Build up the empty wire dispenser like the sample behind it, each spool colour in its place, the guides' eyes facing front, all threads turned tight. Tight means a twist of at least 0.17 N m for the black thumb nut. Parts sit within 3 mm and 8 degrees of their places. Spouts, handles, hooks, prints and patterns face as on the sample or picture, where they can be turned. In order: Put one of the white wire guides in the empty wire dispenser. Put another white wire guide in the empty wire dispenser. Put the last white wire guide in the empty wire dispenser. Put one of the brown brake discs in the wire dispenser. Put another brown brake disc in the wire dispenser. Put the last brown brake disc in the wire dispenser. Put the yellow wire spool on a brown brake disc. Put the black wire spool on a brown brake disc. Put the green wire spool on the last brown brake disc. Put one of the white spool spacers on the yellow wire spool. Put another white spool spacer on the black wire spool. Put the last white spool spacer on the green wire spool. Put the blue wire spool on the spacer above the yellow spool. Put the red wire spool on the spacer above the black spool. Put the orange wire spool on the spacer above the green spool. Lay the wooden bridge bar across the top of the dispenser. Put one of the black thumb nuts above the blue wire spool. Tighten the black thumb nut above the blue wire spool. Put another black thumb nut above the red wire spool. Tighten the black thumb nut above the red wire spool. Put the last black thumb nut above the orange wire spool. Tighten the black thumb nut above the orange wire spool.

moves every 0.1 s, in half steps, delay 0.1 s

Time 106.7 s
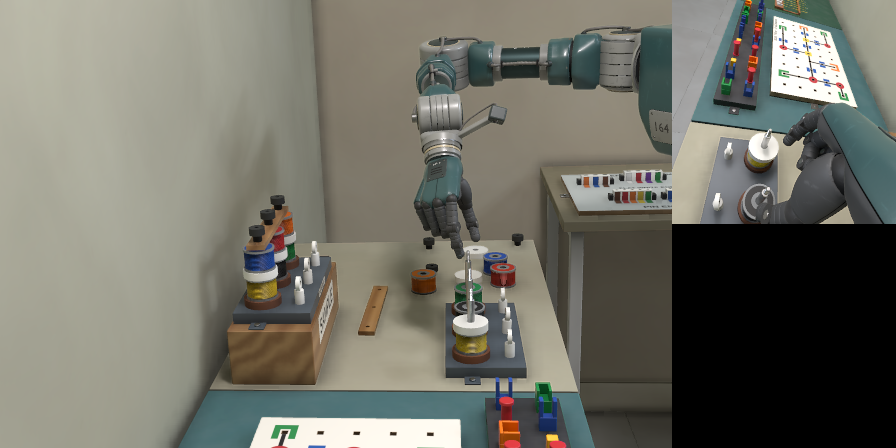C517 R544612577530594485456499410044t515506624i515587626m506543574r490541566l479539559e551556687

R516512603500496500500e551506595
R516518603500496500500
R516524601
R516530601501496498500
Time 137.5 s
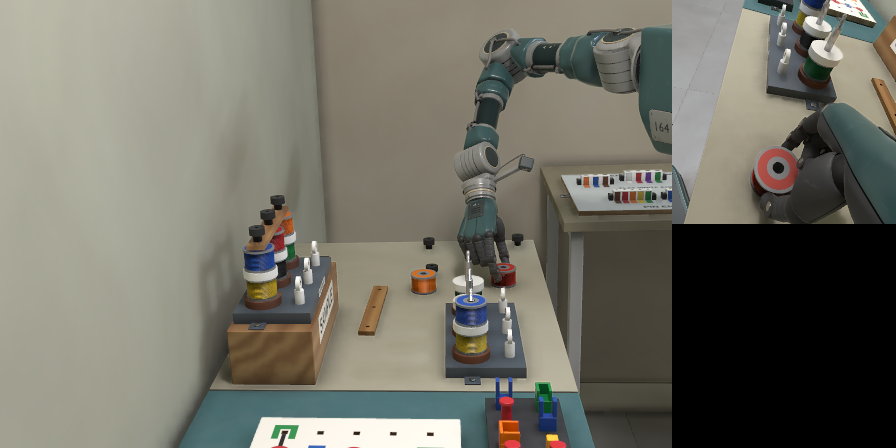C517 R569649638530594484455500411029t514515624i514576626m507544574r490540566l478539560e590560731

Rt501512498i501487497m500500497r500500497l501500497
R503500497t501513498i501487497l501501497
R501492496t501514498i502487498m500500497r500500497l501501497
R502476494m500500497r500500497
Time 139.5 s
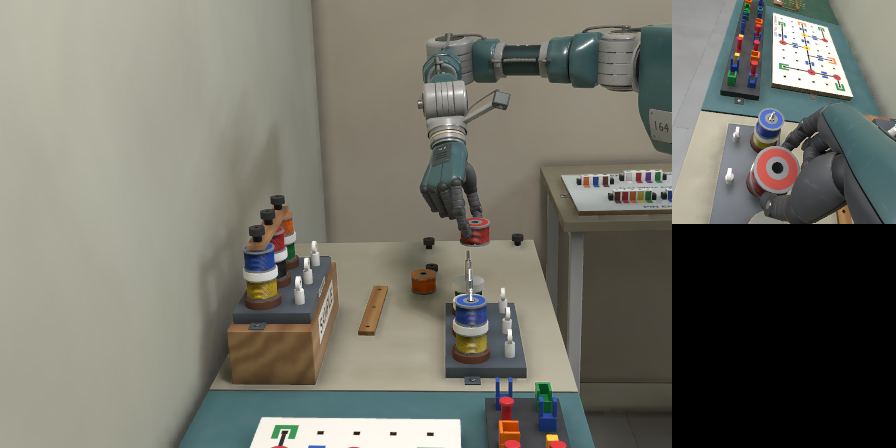C517 R546608582531594485455501411028t515516624i515574625m507546563r490542556l478542551e554555695

R489530463e486514464
R496530483e494516483
R500522494e498508495
Re500504500
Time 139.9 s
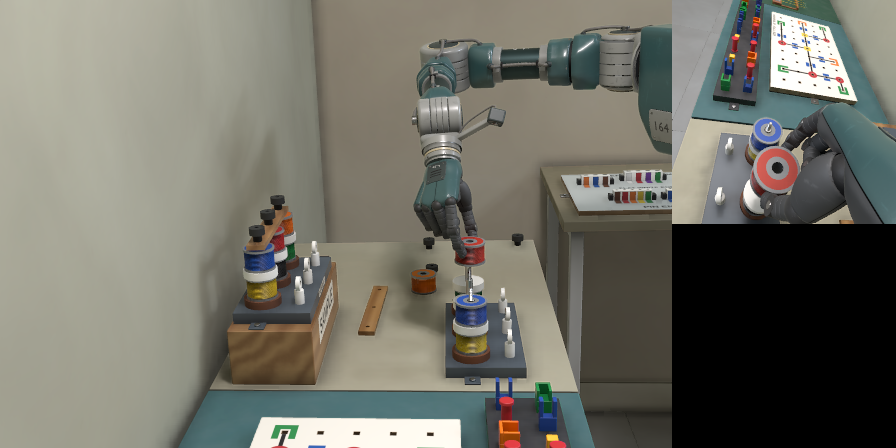C517 R544614575531594485455501411028t515516624i515574625m507546563r490542556l478542551e551557686

hold
hold
hold
R503506499501500498500
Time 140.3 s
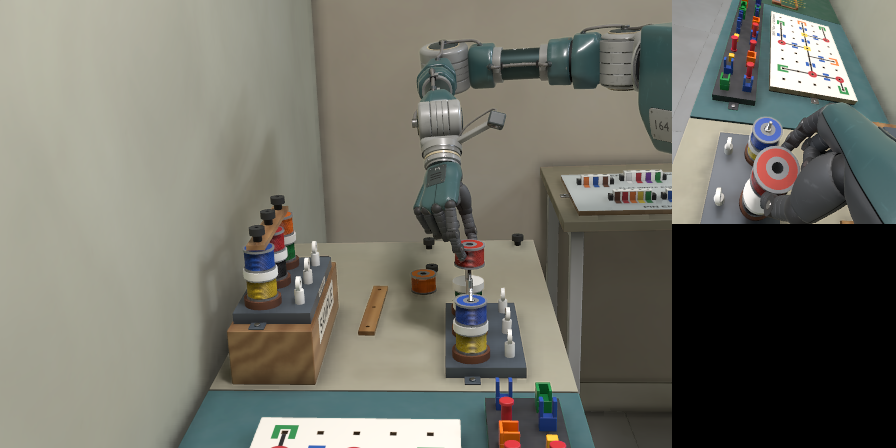C517 R544615575530594485454500411028t515516624i515574625m507546563r490542556l478542551e550558685

R501514498
R501520498
R503522499
R504524500498500499500
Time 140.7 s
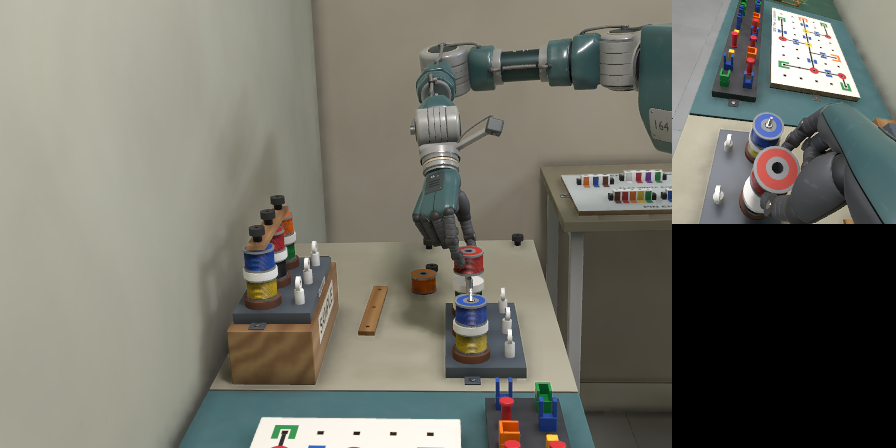C517 R543618575531594485455501411028t515516624i515574625m507546563r490542556l478542551e550559685

R503524499
R503524499
R503526499
R503528499
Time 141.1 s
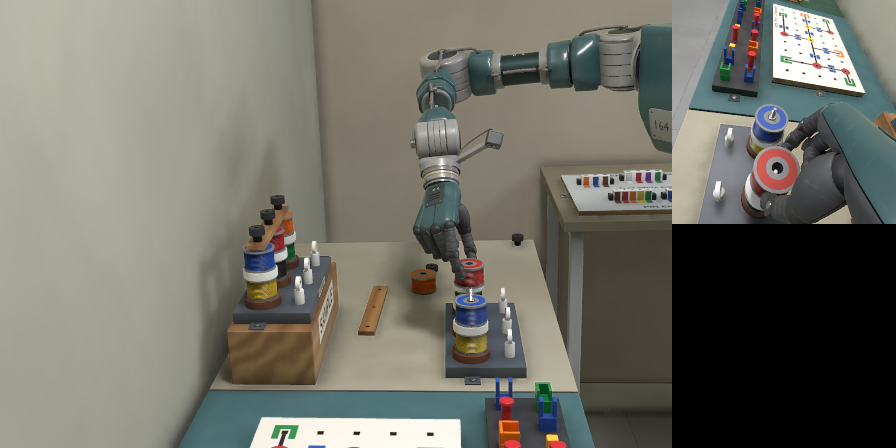C517 R544624575532593484455500411028t515516624i515574625m507546563r490542556l478542551e550562685

R503530499
R503526499
R503516499
R503508499
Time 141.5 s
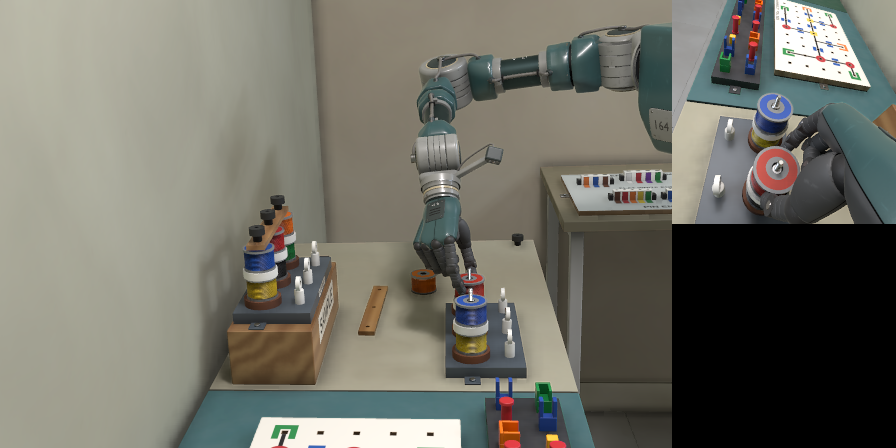C517 R543630575532593484455500411028t515516624i515574625m507546563r490542556l478542551e551565684

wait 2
R503500499t501510499i501491499r500501500
R503498499t500503500i500497500
Rt500499500i500501500r500499500
Rt500499500i500501500r500499500
R503498499t500498500i500502500
R503494499t500498500i500502500e498492499
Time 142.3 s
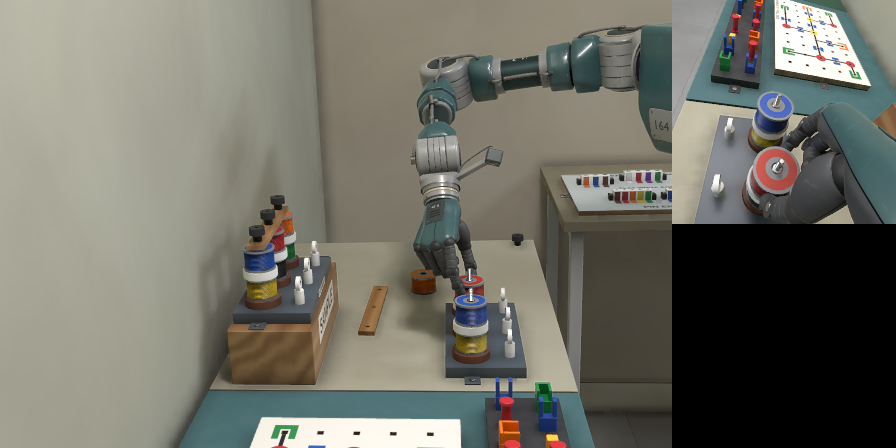C517 R543630575532593484455500411031t515514624i515575626m507546563r490542556l478542550e551566684

R502480501t500495500i500507500m500499502r500500501l500499501
R503466503t500493500i500509500m500499505r500498503l501497503
R501450515t500496500m500500506r500499506l500499504
R498444532m500500506r500499504l501499506
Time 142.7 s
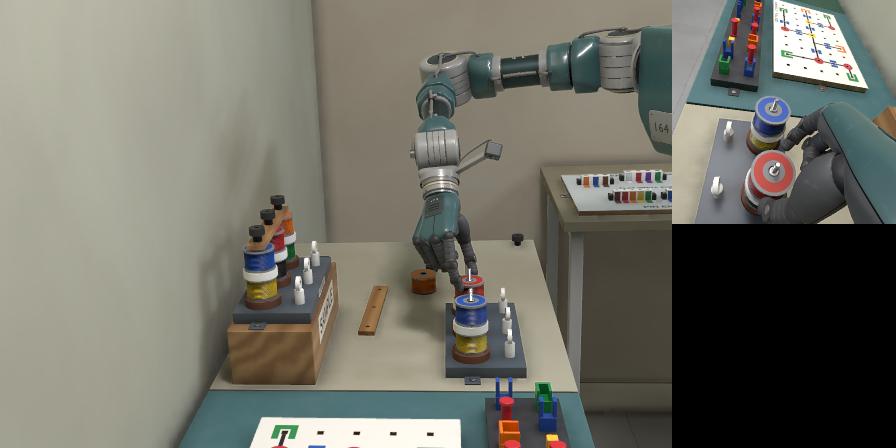C517 R543626576532593484454500411038t515510624i515582626m507545565r490541557l478541552e550563685

R490456558m500500506r500500503l501499505
R486476580m500499505r500500502l500500503
R482502596502500501500r500500502l500500502e539494575
R482520600r500500502l500500502
